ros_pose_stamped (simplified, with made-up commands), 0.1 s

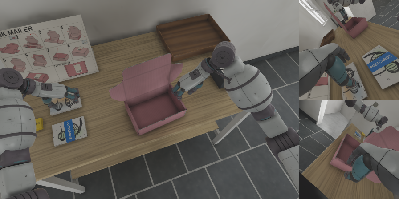R 711 -186 904, 10 0 -99, 0 100 0, 33, tips 21 33 153, 30 86 154, 6 86 154. L 863 359 874, 9 -4 -100, 1 100 -4, 81, tips 21 -7 154, 30 -108 155, 6 -109 154. Base. Camera 329 133 1658, 47 -17 -87, -33 -94 1
right_pose: {position: {x: 0.7114, y: -0.1858, z: 0.9043}, orientation: {x: -0.002, y: 0.999, z: 0.000, w: 0.052}}
right_gripper: {position: 0.0326}
right_thumb: {thumb_x: 0.0212, thumb_y: 0.0328, thumb_z: 0.1530}
right_index: {index_x: 0.0299, index_y: 0.0857, index_z: 0.1541}
right_middle: {middle_x: 0.0058, middle_y: 0.0858, middle_z: 0.1543}
left_pose: {position: {x: 0.8631, y: 0.3590, z: 0.8743}, orientation: {x: 0.003, y: 0.999, z: -0.018, w: 0.043}}
left_gripper: {position: 0.0809}
left_thumb: {thumb_x: 0.0209, thumb_y: -0.0071, thumb_z: 0.1536}
left_index: {index_x: 0.0301, index_y: -0.1083, index_z: 0.1548}
left_middle: {middle_x: 0.0060, middle_y: -0.1086, middle_z: 0.1545}
base: {forward: 0.0000, left: 0.0000, turn_left: 0.000}

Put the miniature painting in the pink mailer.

right_pose: {position: {x: 0.7115, y: -0.1857, z: 0.9044}, orientation: {x: -0.002, y: 0.999, z: 0.000, w: 0.051}}
right_gripper: {position: 0.0309}
right_thumb: {thumb_x: 0.0211, thumb_y: 0.0327, thumb_z: 0.1532}
right_index: {index_x: 0.0299, index_y: 0.0839, index_z: 0.1541}
right_middle: {middle_x: 0.0058, middle_y: 0.0846, middle_z: 0.1543}
left_pose: {position: {x: 0.8997, y: 0.3725, z: 0.8681}, orientation: {x: 0.003, y: 0.999, z: -0.009, w: 0.046}}
left_thumb: {thumb_x: 0.0210, thumb_y: -0.0073, thumb_z: 0.1537}
left_index: {index_x: 0.0300, index_y: -0.1081, index_z: 0.1548}
left_middle: {middle_x: 0.0060, middle_y: -0.1088, middle_z: 0.1547}
base: {forward: -0.0001, left: 0.0001, turn_left: 0.000}
